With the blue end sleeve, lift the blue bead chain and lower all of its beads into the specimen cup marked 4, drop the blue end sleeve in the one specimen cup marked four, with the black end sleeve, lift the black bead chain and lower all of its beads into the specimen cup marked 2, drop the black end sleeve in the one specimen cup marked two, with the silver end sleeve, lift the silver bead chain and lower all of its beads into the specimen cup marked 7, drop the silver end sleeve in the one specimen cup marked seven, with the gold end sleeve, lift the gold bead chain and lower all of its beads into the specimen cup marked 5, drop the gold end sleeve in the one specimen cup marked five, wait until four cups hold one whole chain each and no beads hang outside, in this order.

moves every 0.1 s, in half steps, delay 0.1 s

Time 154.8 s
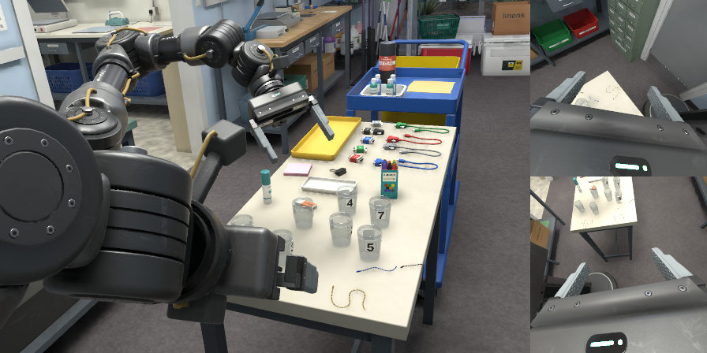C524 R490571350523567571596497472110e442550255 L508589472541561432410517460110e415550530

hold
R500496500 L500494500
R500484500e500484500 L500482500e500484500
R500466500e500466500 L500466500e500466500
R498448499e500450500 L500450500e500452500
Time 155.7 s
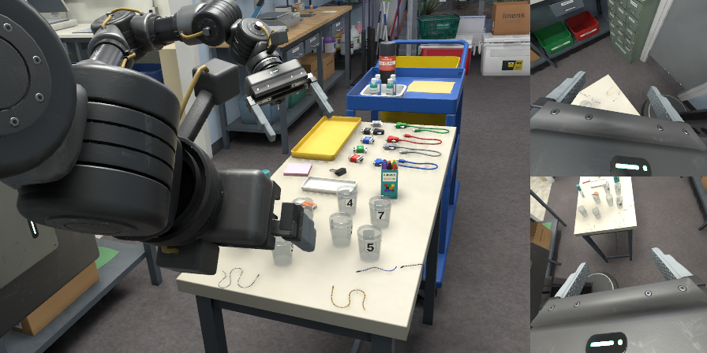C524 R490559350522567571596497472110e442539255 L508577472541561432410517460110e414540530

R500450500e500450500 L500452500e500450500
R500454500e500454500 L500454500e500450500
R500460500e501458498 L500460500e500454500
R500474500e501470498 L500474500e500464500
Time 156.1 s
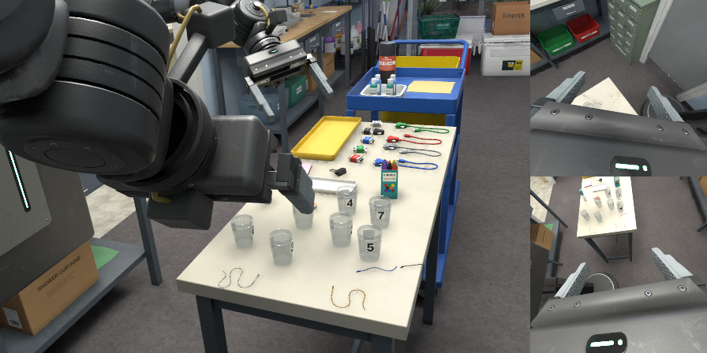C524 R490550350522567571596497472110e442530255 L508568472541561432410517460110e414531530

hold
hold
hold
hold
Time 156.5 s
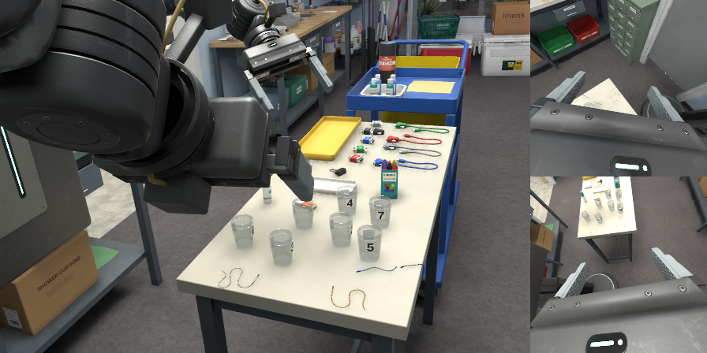C524 R490548350522567571596497472110e442526255 L508566472541561432410517460110e414526530

hold
R498498499 L500506500502496501460
L504520500501492503460
L511542502502484508460
L517562503502478511460
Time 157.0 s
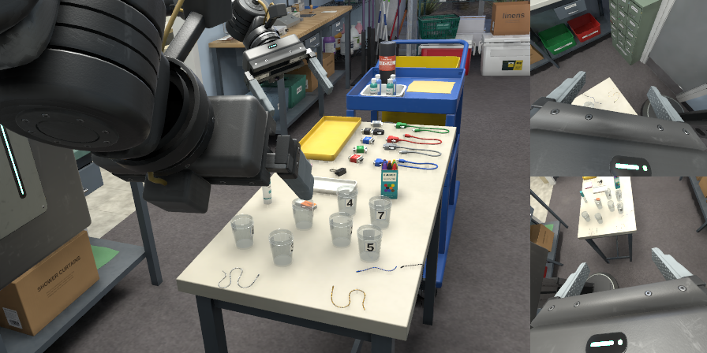C524 R490548350523567571596497472110e442526255 L509567472542561433411516458103e414526530

L521580504505470515460
L523590505505466515460
L523594505506464516460
L522594507506464516469
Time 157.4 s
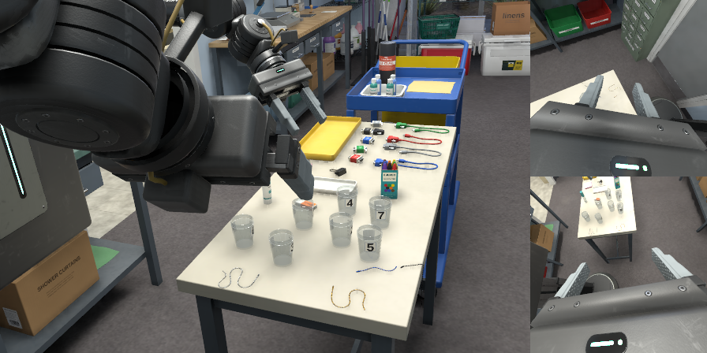C524 R490548350523567571596497472110e442526255 L512581473548566442418510444045e418528531

L523594508506464516500e546522503
L523596508506464516500
L523594508506464516500
L523594508506464516500
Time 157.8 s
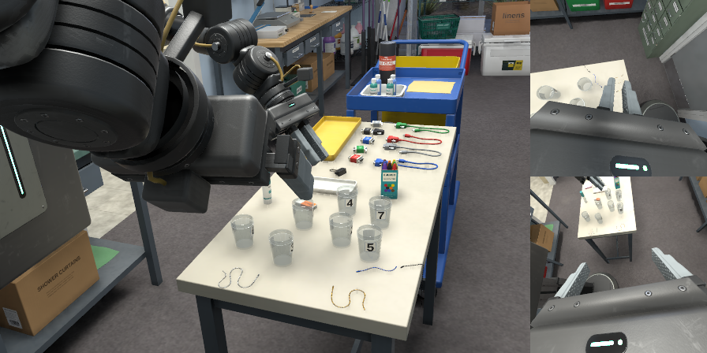C524 R490548350523567571596497472110e442526255 L517599474552573456432504427014e426532531

L523594508506464516500
L522594507506464516500
L522596507506464516500
L522594507506464516500
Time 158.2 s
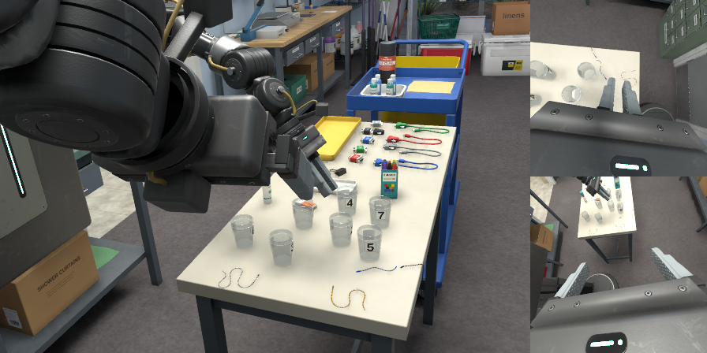C524 R490548350523567571596497472110e442526255 L521617476552580471451501413014e439535530

L521586508505468515500
L517576506503472514500
L514556504504478509500
L508536503503486507500
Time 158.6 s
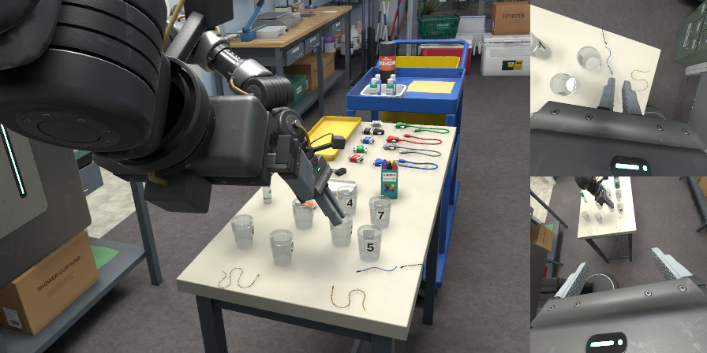C524 R490548350523567571596497472110e442526255 L525634477548586484470499404014e453541526

L503516502503492502500
hold
hold
hold
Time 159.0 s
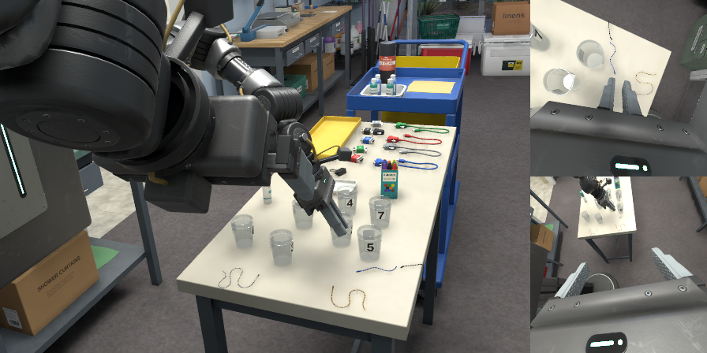C524 R490548350523567571596497472110e442526255 L527639478547588489477500403014e458544525

hold
L504510500500498500500
L510522499500494500500
L522546499499486502500
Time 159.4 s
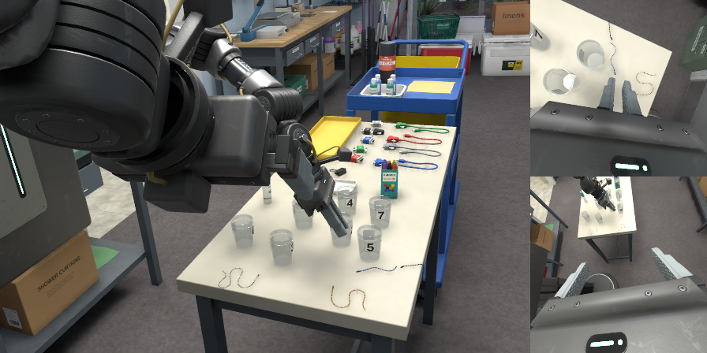C524 R490548350523567571596497472110e442526255 L527640478547588490478500402014e458544525

L532566499500480500500
L539584499500476500500
L539588499500476500500
L531574500500480500500
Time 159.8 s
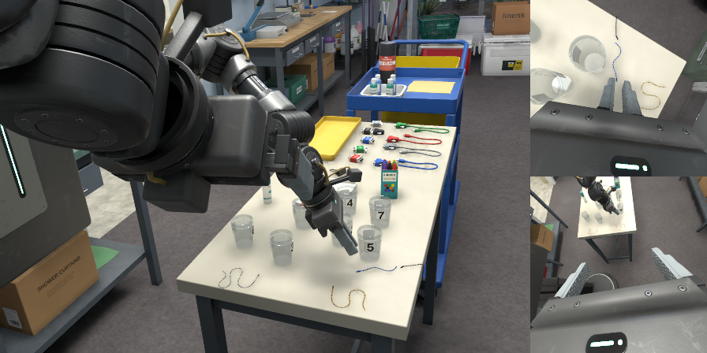C524 R490548350523567571596497472110e442526255 L533652477548588495491500400014e466550520

L516556501
L504534500501496498500
L500520500
L500508500
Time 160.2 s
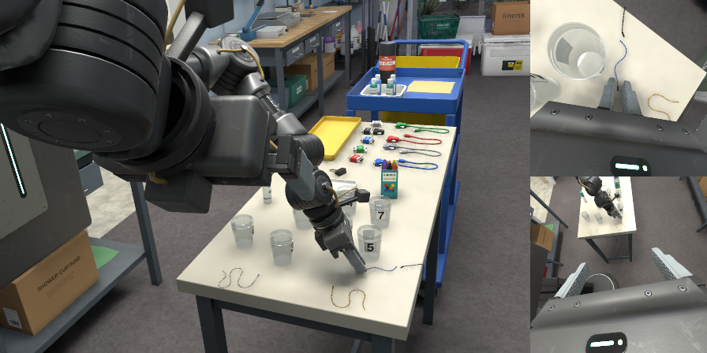C524 R490548350522567571596497472110e442526255 L536662477548588499497500400014e473557515

hold
L500502500500500500486
hold
hold
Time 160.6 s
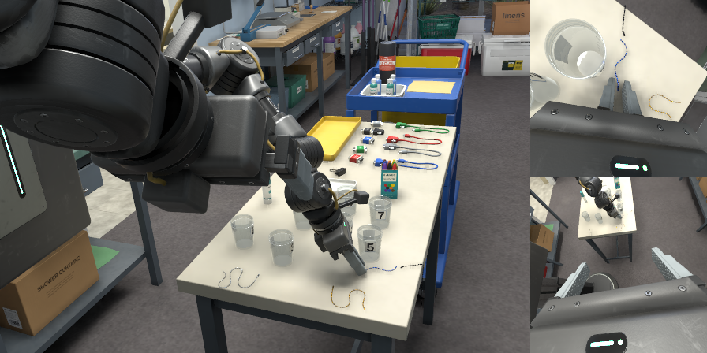C524 R490548350523567571596497472110e442526255 L536663477548588499498500400008e473558515

L502502501
hold
hold
L502486501
L504468500
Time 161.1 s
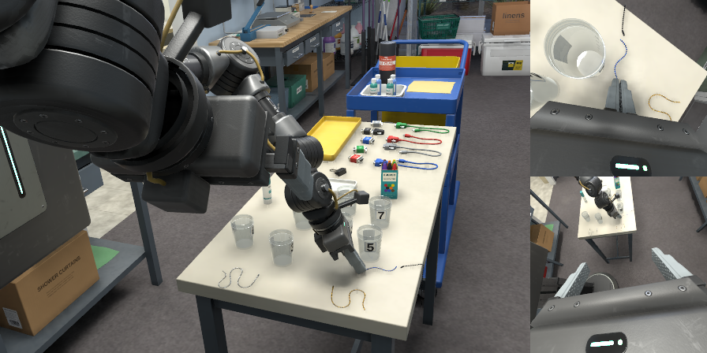C524 R490548350523567571596497472110e442526255 L536663477548588499498500400001e473558515

L512436500
L514420497
L514420497
L509440496
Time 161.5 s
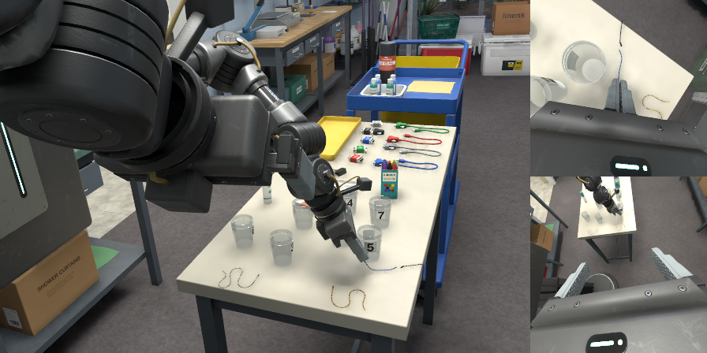C524 R490548350522567571596497472110e442526255 L538653478548588499498500400001e471554517

L507454500
L504458500
L502444501
L499426502
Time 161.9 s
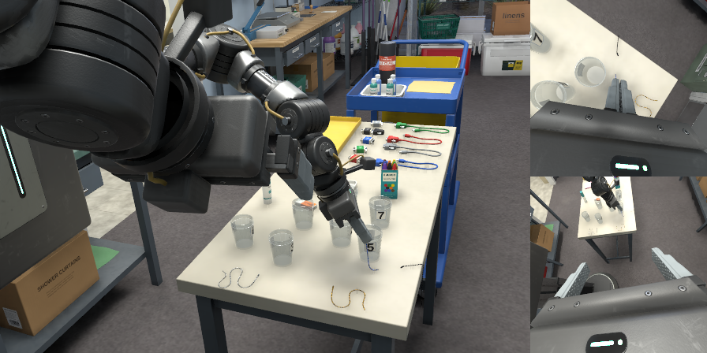C524 R490548350522567571596497472110e442526255 L539643477548588499498500400001e469550519

L499402509
L497392519500500500500
L499404539
L498430563501500498500
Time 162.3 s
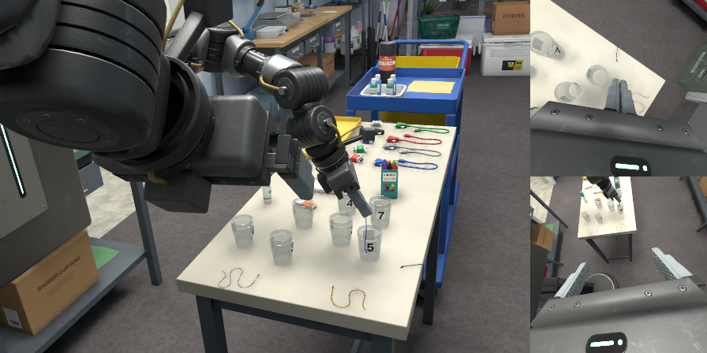C524 R490548350522567571596497472110e442526255 L539626479548587499497500400001e464545522

Re500500500 L499462587499500497500e441486526
L499484606
L497496617498500496500
L497500621500500496500
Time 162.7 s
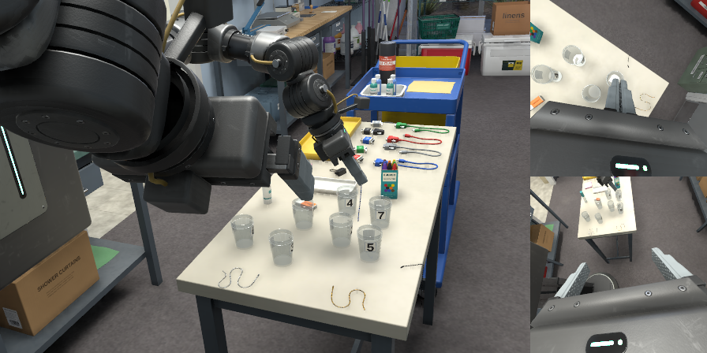C524 R490548350522567571596497472110e442526255 L539617493549587498497500400001e454542526

L497500621502500494500
L498500619
L498498619500498496500e466496509
L497498617500498496500e478498505
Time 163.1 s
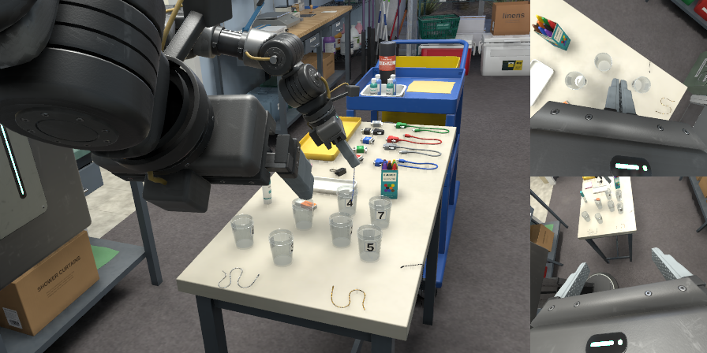C524 R490548350523567571596497472110e442526255 L538617516552586498497500400001e444539529

L497498605e482502505
L495500589499500497500
L499498566499500497500
L497500546501500498500
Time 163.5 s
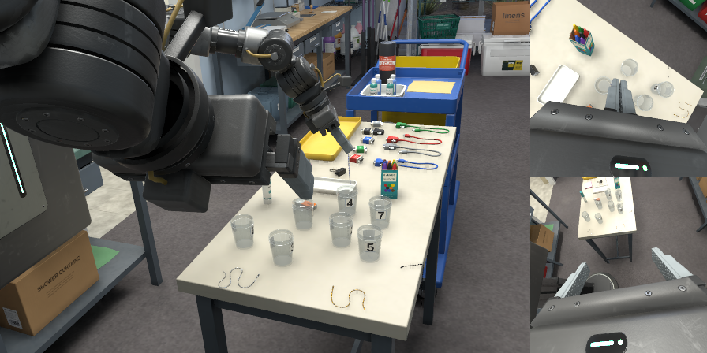C524 R490548350523567571596497472110e442526254 L538617536554584498498500400001e441539530

L501500522
L499500509
hold
hold
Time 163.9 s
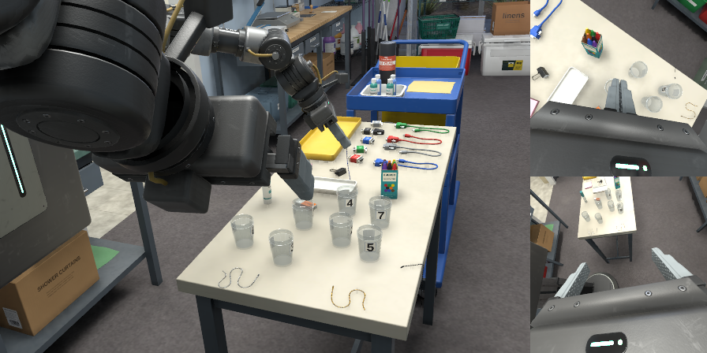C524 R490548350522567571596497472110e442526254 L537617542554584499498500400001e442539530

hold
hold
hold
hold
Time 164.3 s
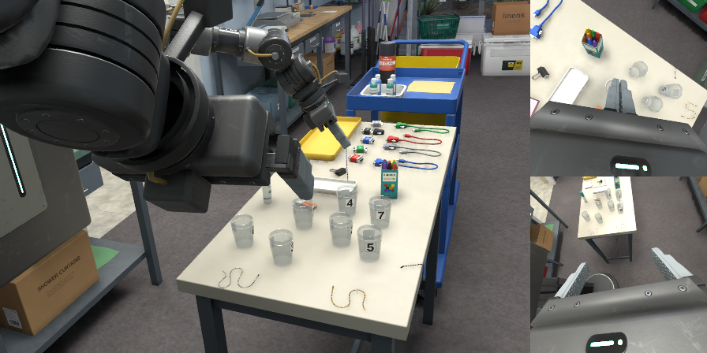C524 R490548350522567571596497472110e442526254 L537617542554584499498500400001e442539530

hold
hold
hold
hold
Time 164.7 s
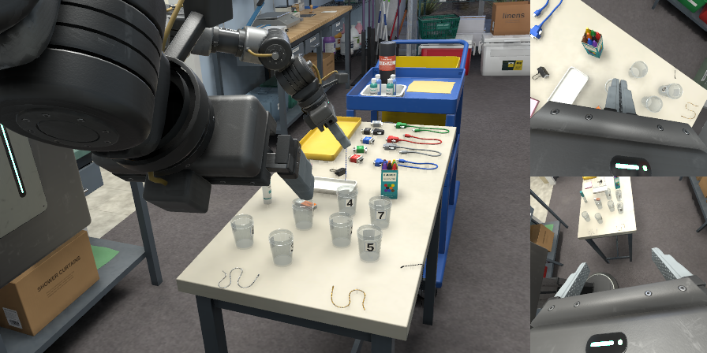C524 R490548350522567571596497472110e442526254 L537617542554584499498500400001e442539530

hold
hold
hold
hold
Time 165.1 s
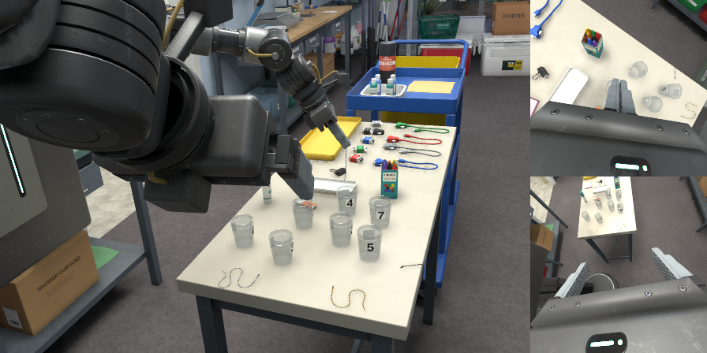C524 R490548350522567571596497472110e442526254 L537617542554584499498500400001e442539530

hold
hold
hold
hold
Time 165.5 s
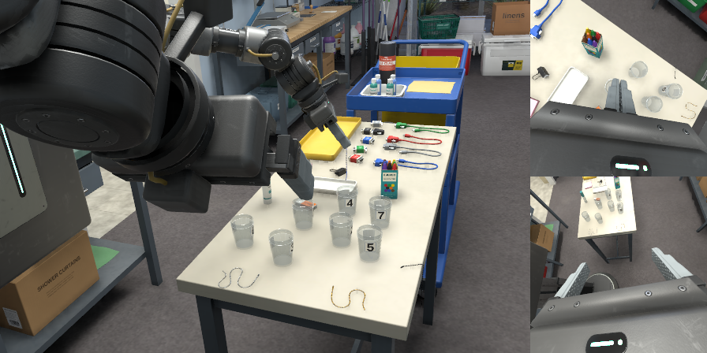C524 R490548350522567571596497472110e442526254 L537617542554584499498500400001e442539530

hold
hold
hold
L500510500499498502500
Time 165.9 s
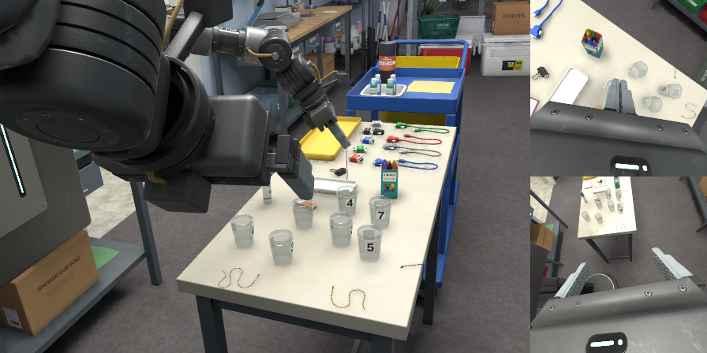C524 R490548350522567571596497472110e442526254 L537617542554584499498500400001e442539530

L500524500500494504500
L501550498500486507500
L501570498501480510500
L501586498500476512500
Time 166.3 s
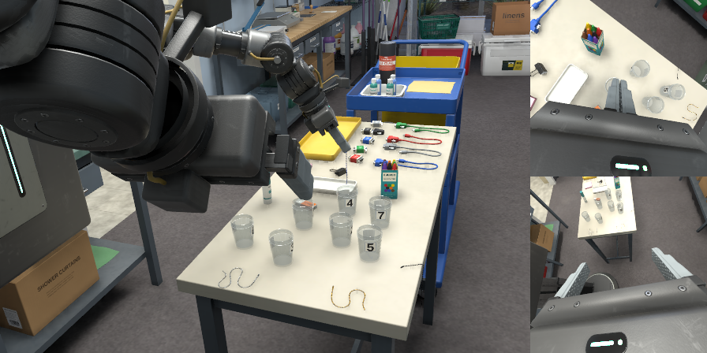C524 R490548350523567571596497472110e442526254 L537621542552585500502500400001e444540529

L502592501499476513500
L502588501499476513500
L502578501500478512500
L500562500500486507500
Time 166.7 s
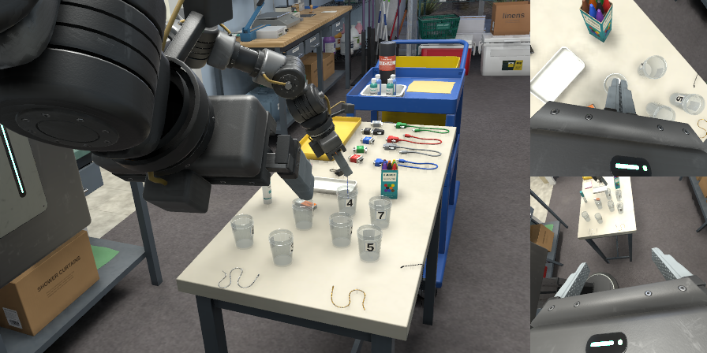C524 R490548350523567571596497472110e442526254 L538638542544589507517499401001e454544526

L498552499
L497538501500498500500
L498528499500500500515
L498516499500500500507
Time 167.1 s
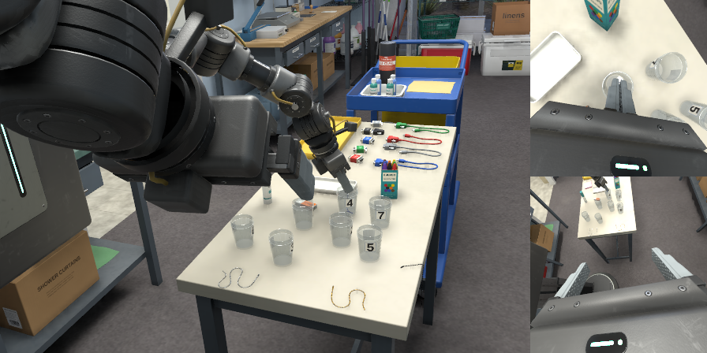C524 R490548350522567571596497472110e442526254 L538649542541591510523500403001e461547523

hold
L500500500
hold
hold
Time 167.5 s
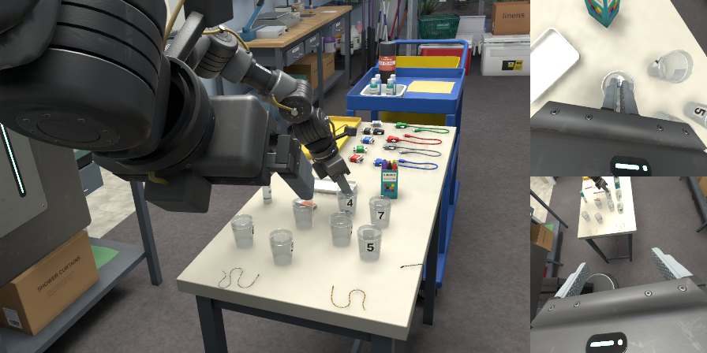C524 R490548350522567571596497472110e442526254 L538651542541591510523500403007e462548523

hold
hold
hold
hold
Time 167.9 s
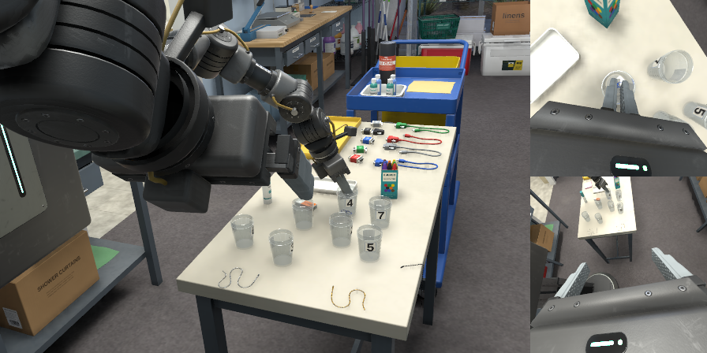C524 R490548350522567571596497472110e442526254 L538651542541591510523500403007e462548523

L500488500
L500474500
L503448492500498500500
L504432479499496502507
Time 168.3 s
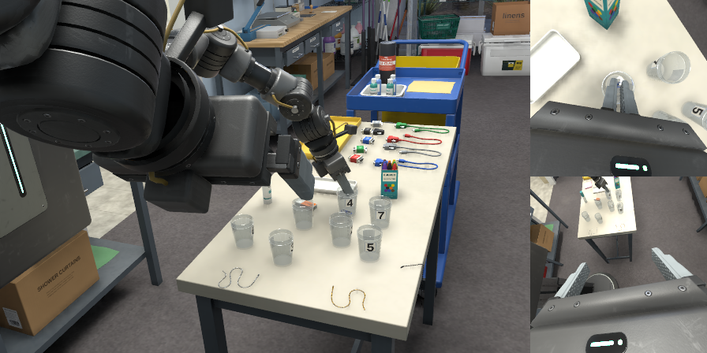C524 R490548350522567571596497472110e442526254 L538649543541591510523500403007e461547523

L513436449500496504500
L521454421498494506500
L531478399497494508500
L535492389497494508500
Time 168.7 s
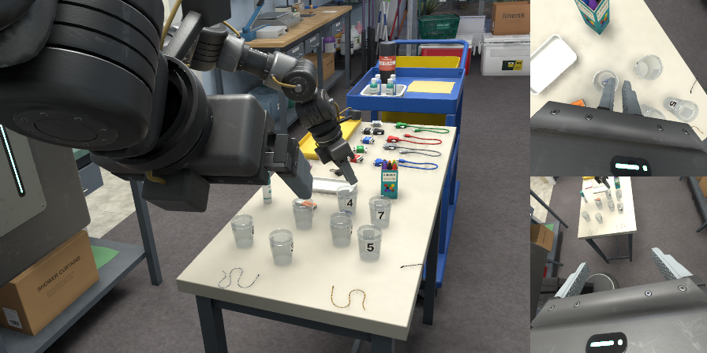C524 R490548350523567571596497472110e442526254 L540638535539592510526500403014e458545524

L533502388498494506500
L533502388498494506500
L530500389498492506500
L531500387498494506500
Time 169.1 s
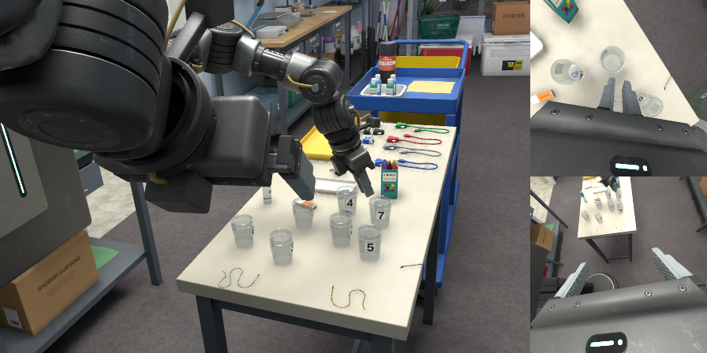C524 R490548350522567571596497472110e442526254 L546637514535593511530500405014e467547520

L530506389498494506500e572512451
L531510392497494508500e573508444
L528514399498494506500
L525518412498494506500
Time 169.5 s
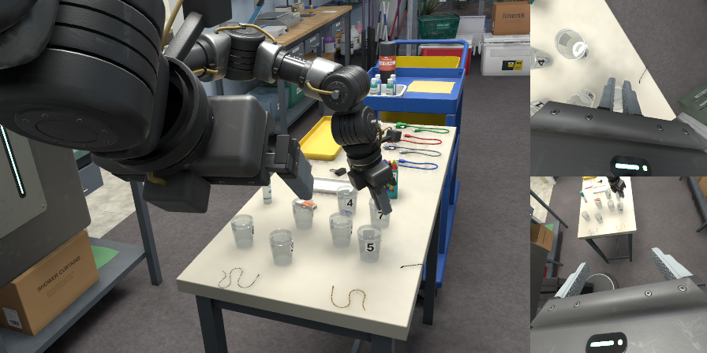C524 R490548350523567571596497472110e442526255 L552638493530595511534500406014e480549511

L517518435
L511512457498496503500
L503508481
hold
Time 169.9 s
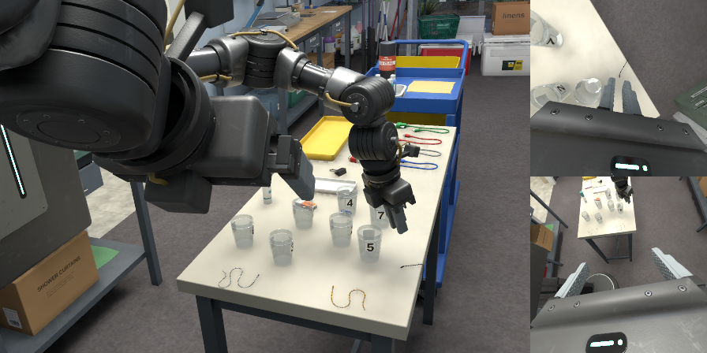C524 R490548350522567571596497472110e442526255 L556641480527596511537500407014e490551503

L500500500
hold
hold
hold
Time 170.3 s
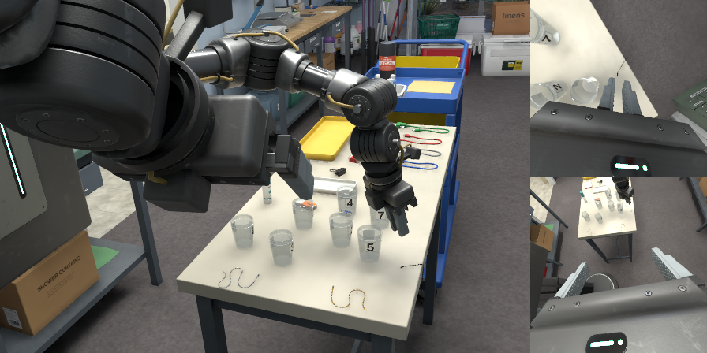C524 R490548350522567571596497472110e442526255 L556641479527596511538500407014e490552502

hold
hold
hold
hold
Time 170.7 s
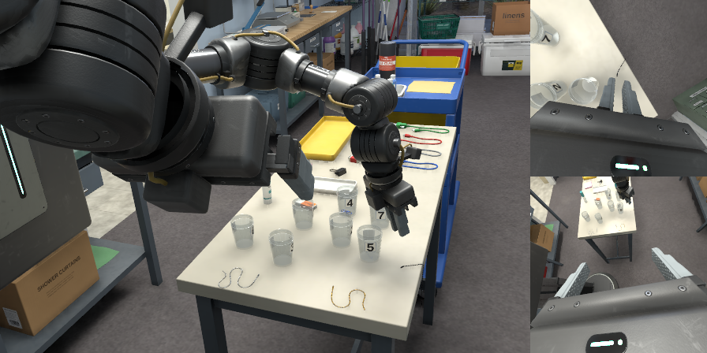C524 R490548350522567571596497472110e442526255 L556641479527596511538500407014e490552502

hold
hold
L500510500
L503522502
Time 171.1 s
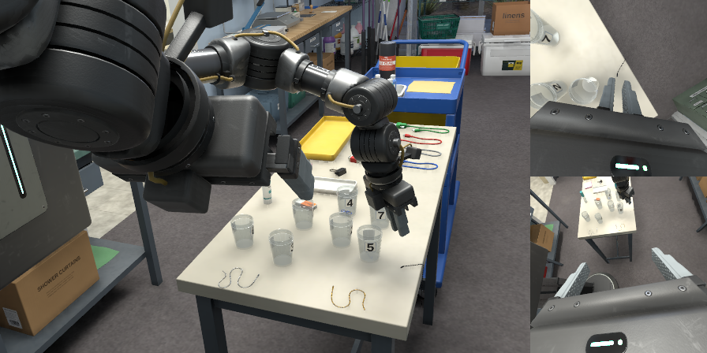C524 R490548350522567571596497472110e442526255 L556641479527596511538500407014e490552502

L508544503500498500500
L511560505
L514576504501496498500
L516580505501496498500
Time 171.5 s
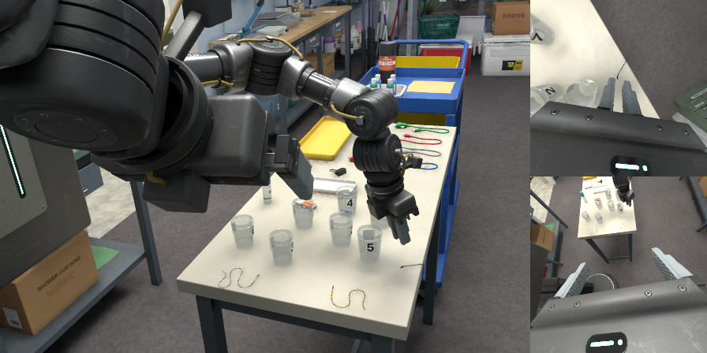C524 R490548350523567571596497472110e442526255 L558648479527596511538500408014e492555500

L511568502
L506550502
L500530500
L500518500
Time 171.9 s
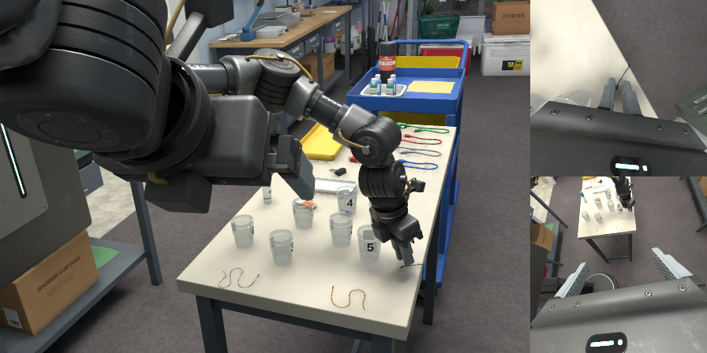C524 R490548350522567571596497472110e442526255 L560661480527596512540500408014e494562495

hold
hold
hold
L500502500500500500486
hold
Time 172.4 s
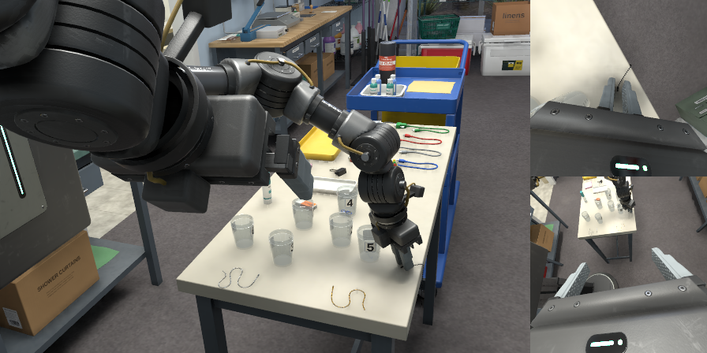C524 R490548350523567571596497472110e442526255 L560664480527596512540500408014e495563494

hold
hold
hold
hold
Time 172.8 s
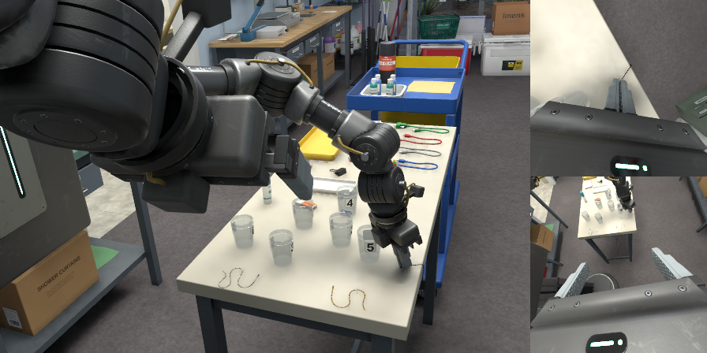C524 R490548350523567571596497472110e442526255 L560664480527596512540500408002e495563494

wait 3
L506488502
L513472501
L532454501
L544446502
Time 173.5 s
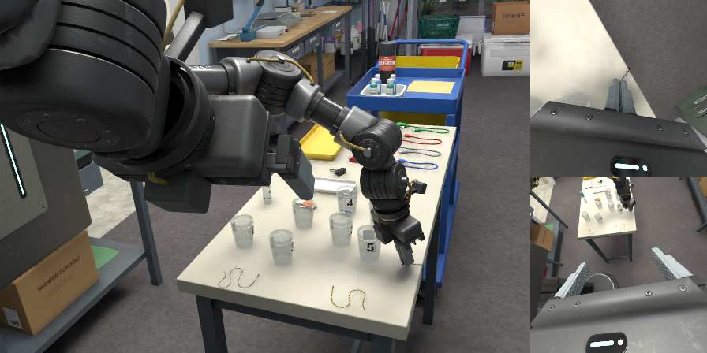C524 R490548350522567571596497472110e442526255 L561661480527596512540500408001e495562494

L549438501501506498500
L544434502503514495500
L528418501505522489500
L512402500504528486500e474444545
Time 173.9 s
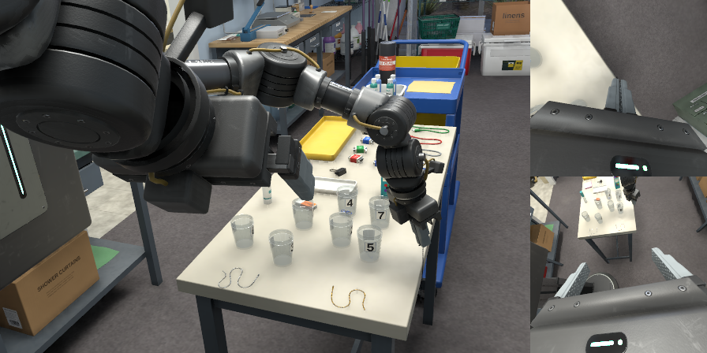C524 R490548350522567571596497472110e442526255 L570649481530595511535500406001e497558492

L502384501503532483500e461440558
L497378501502536485500
L494374501502536485500
L490376505501536484500
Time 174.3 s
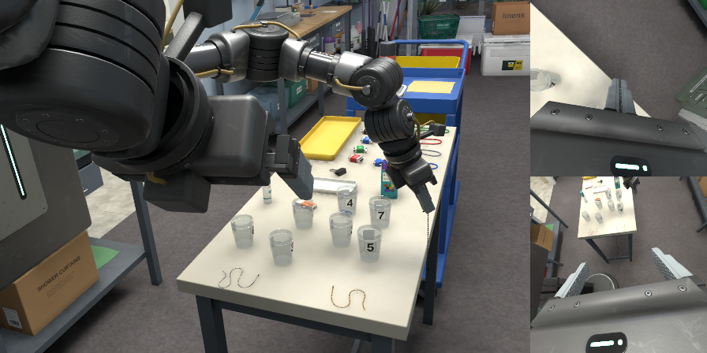C524 R490548350522567571596497472110e442526255 L571627481541591506514500401001e491548502

L478384512501534484500
L464396522500530486500
L448424533499522490500
L436452542498512496500
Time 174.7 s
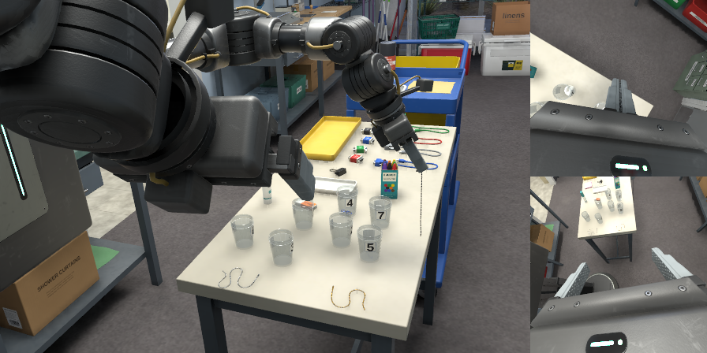C524 R490548350522567571596497472110e442526255 L566606483551586497493500400001e479542513

L419480550500506500500
L410494556
L404500562501500503500
L404502562500500504500
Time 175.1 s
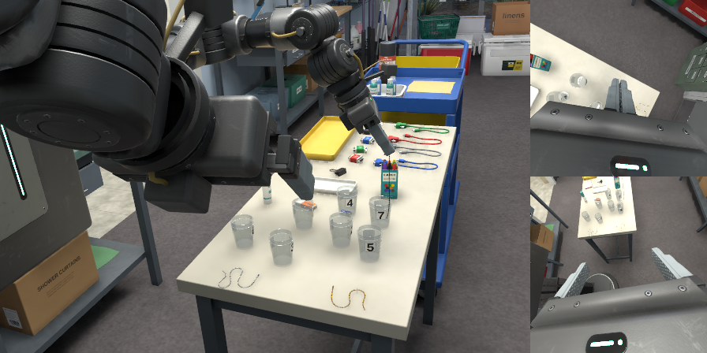C524 R490548350522567571596497472110e442526255 L550602493551586495489501401001e463543522

L413500556
L424500549
L441500536
L457500527e454512509
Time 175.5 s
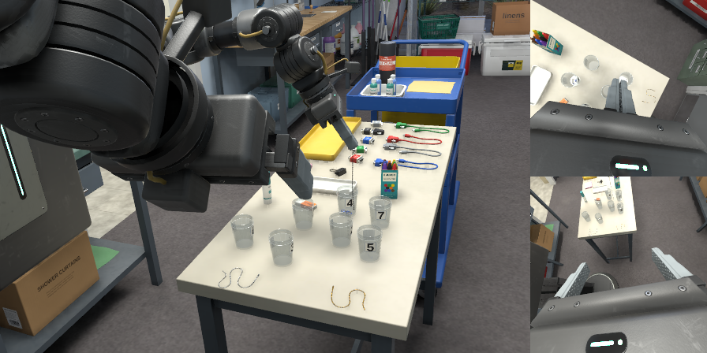C524 R490548350522567571596497472110e442526255 L534602503550586495489500401001e445545529

L472502518
L485500509499500502500
hold
hold
